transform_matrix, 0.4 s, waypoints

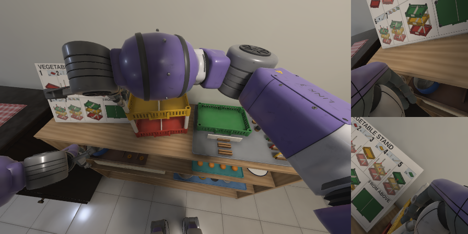R 426 158 253, 16 4 -99, 97 18 16, 9, tips 15 34 124, 24 58 125, 6 57 125, -10 43 56. L 306 345 43, 0 0 -100, -77 -64 0, 26, tips 15 -26 124, 24 -67 125, 6 -67 126, -10 -40 66. Base. Head -4 50. Camera 106 -6 529, 64 -5 -76, -7 -100 0
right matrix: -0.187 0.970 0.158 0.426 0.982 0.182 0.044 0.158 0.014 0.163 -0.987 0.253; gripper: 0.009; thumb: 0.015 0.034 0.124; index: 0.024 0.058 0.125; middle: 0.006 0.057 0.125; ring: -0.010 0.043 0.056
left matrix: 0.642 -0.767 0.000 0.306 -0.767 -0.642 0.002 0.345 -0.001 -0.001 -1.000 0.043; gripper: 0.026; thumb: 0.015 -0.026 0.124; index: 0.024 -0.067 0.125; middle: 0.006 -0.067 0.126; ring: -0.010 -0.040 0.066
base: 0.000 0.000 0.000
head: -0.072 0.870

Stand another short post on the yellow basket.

right matrix: -0.185 0.981 0.050 0.435 0.983 0.184 0.023 0.159 0.013 0.054 -0.998 0.249; gripper: 0.000; thumb: 0.017 0.049 0.119; index: 0.022 0.049 0.121; middle: 0.006 0.051 0.122
left matrix: 0.642 -0.767 -0.001 0.305 -0.767 -0.642 0.001 0.345 -0.002 0.000 -1.000 0.042; index: 0.023 -0.066 0.125
head: -0.071 0.870
